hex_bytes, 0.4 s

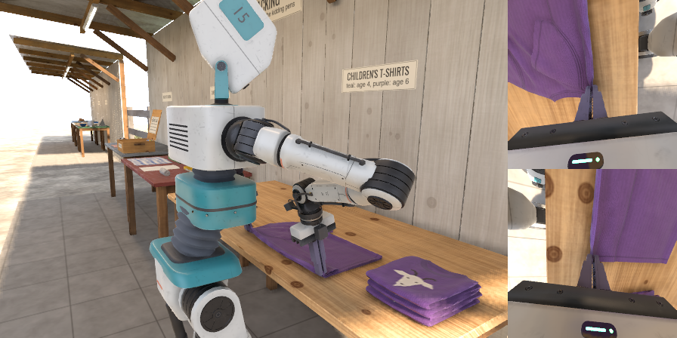R 200 480 972, 21 97 12, 84 -24 48, 4. L -24 480 1357, 21 97 12, -84 24 -48, 4. Base. Camera 506, 0 18 98, 100 0 0

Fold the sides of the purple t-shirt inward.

8027FC7FF800800800D05801800802800800800D0A800800800
